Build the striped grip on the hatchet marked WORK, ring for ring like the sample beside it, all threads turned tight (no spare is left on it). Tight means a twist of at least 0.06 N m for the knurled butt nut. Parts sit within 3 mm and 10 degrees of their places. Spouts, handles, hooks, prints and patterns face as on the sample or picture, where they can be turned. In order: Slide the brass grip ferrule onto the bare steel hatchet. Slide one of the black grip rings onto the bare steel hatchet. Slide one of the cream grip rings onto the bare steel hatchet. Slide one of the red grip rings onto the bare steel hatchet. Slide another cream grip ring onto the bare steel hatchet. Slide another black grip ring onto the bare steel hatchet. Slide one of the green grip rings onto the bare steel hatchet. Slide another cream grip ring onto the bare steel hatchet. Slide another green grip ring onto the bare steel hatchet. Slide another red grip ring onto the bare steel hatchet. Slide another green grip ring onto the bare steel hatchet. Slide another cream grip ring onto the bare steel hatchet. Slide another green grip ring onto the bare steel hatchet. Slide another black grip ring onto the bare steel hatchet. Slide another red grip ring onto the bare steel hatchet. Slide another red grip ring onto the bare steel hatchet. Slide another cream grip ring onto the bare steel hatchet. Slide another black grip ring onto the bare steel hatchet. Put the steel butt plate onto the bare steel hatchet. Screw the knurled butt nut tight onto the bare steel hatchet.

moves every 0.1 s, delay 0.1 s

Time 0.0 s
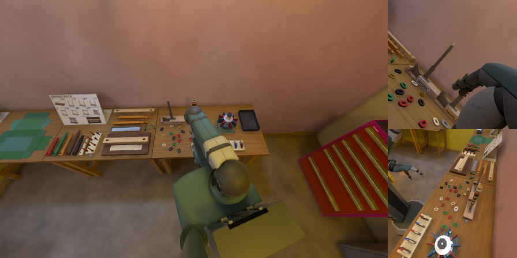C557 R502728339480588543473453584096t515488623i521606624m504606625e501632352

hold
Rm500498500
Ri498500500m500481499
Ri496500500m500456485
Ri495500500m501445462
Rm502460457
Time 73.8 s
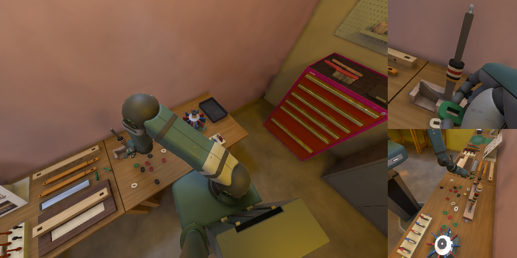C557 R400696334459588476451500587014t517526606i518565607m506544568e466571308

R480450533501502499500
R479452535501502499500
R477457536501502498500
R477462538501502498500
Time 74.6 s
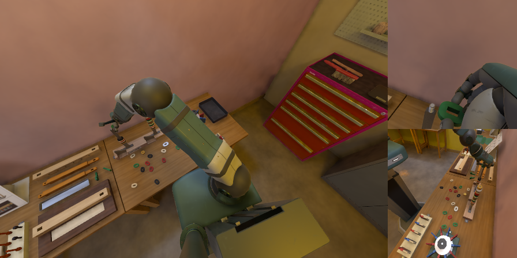C557 R384666361462590480455500589014t517526606i518565607m506544568e475561311

hold
hold
R494501496500499500500
R487501492500498500500
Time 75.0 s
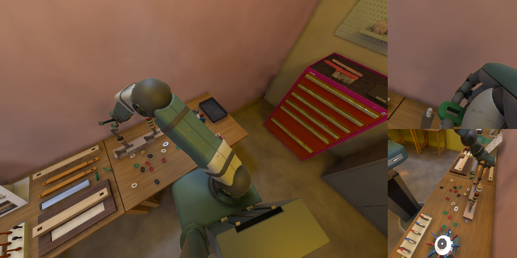C557 R384666362461590481455500589014t517526606i518565607m506544568e474562311

R484501491500497500500
R485501492
R491502495
R497503498500499500500
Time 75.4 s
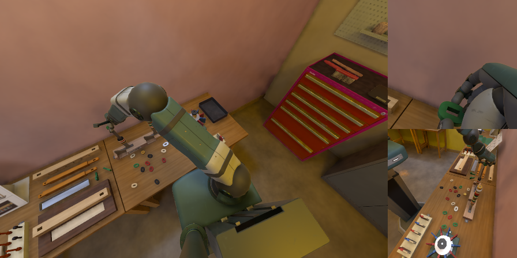C557 R377667358462590479452500588014t517526606i518565607m506544568e472564310

R499503499
R500503500
R500504500
R501505500
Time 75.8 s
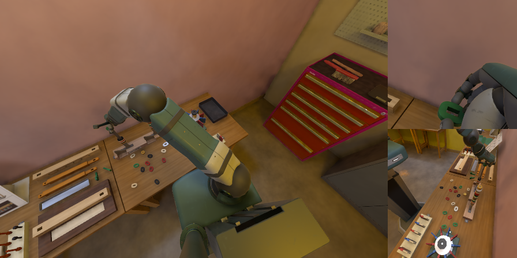C557 R377668358462590479452500588014t517526606i518565607m506544568e471565311

R501508500
R500510500
R500511500
R500512500
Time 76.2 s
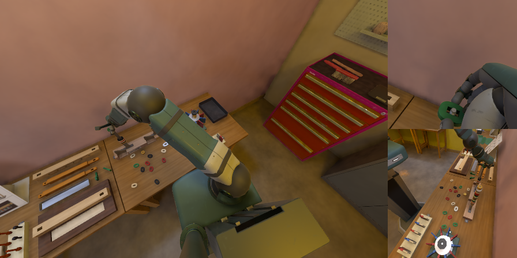C557 R377672358462590479452500588014t517526606i518565607m506544568e470567311

R501520500
R500528500
R500535500
R500538500
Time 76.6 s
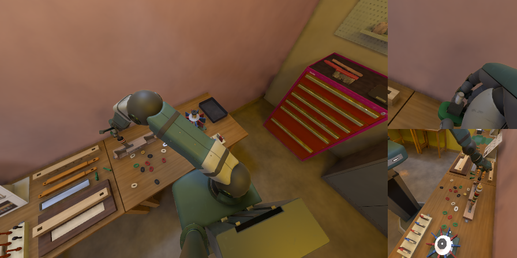C557 R377682358463590479452500587014t517526606i518565607m506544568e467572313

R501539500
R501537500
R500528501
R501518501
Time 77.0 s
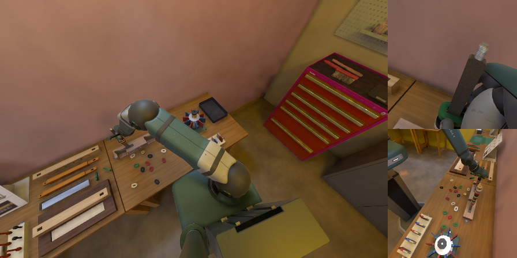C557 R377696358463590479452500587014t517526606i518565607m506544568e463583315

R501508500
hold
hold
Ri500499500
R500500500500499499500i500499500
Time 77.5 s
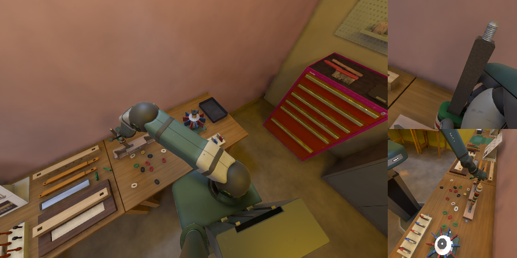C557 R377701358462590479452500588014t517526606i518565607m506544568e462587316

Rt500498500i500502500
R502500501501499499500t500499500i500501500
R510499506500502500500t500497500i500503500
R520497508499504501500t499495500i499506500
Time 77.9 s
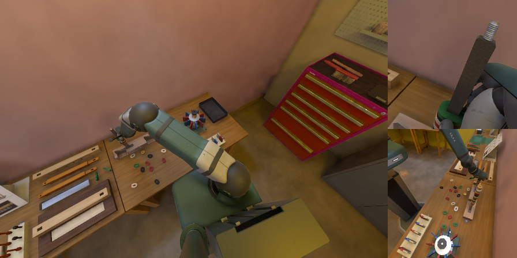C557 R378701358464591480451500587016t517525606i518567607m506544568e462587316

R527497497501501499500t498492501i498511500m500500503
R529501482503495496500m500499504
R524511465504489493500t499496500m500499504
R517521454505484492500m500500503
